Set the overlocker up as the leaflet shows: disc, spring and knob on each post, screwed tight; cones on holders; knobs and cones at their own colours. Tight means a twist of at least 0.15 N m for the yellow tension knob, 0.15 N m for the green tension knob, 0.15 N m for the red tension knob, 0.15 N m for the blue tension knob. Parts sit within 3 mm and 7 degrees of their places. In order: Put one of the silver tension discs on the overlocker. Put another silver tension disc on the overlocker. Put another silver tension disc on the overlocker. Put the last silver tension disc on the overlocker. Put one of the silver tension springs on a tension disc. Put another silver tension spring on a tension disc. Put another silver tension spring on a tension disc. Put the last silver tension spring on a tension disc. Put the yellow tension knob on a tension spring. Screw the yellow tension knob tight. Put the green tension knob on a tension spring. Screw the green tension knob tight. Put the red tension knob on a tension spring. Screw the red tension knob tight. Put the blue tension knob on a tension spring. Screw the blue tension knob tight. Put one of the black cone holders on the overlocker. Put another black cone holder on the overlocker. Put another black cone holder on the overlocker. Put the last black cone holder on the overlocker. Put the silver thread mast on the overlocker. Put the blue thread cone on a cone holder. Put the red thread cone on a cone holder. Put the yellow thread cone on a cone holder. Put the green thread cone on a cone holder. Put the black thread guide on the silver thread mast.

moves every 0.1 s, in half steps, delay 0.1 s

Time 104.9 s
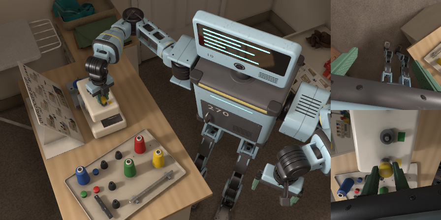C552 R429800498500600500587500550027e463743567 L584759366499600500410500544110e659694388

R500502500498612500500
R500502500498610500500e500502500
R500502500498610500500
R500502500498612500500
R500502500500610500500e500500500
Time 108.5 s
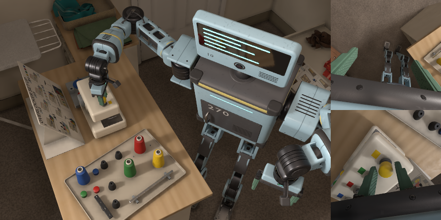C552 R429800498500600500495500400036e463742567 L584759366499600500410499544110e659694388

R500500500500390500500
R500500500500390500500e500504500
R500500500500392500500
R500500500500392500500
R500500502500392500500e500506500
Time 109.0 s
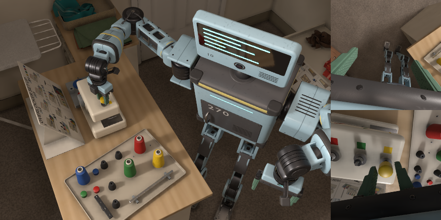C552 R429800497500600500582500443036e463743567 L584759366499600500410500544110e659694388

R500498500500390502500
R500498500500390502500
R500500500500392500500e500502500
R500500500502392500500
R500500500500390500500
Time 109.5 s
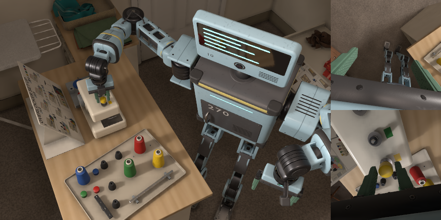C552 R429800498500600500592500539036e463744567 L584759366499600500410499544110e659694388

R500500500500392500500e500504500
R500500500500392500500
R500500500500392500500
R500500500500392500500e500504500
R500500500500392502500
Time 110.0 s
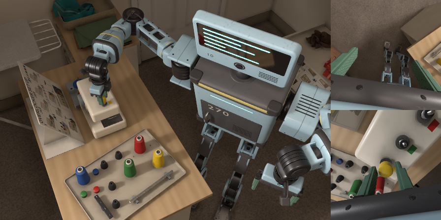C552 R429800498500600500506500600036e463744567 L584759366499600500410500544110e659694388

R500500500500414502500
R500500500502458500500
hold
R500500500500500500500
R500500500500500500492
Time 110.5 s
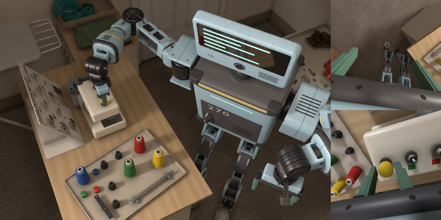C552 R429800497500600500458500591036e463744567 L584759366499600500410499544110e659695388

hold
hold
hold
hold
R500500500500500500492
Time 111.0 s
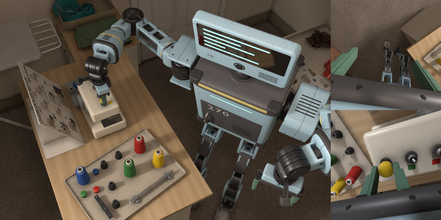C552 R429800498500600500458500591028e463744567 L584759366499600500410500544110e659695388

hold
hold
R500500500500524500500e500506502
R500500500498568500492
R500500500498598500500
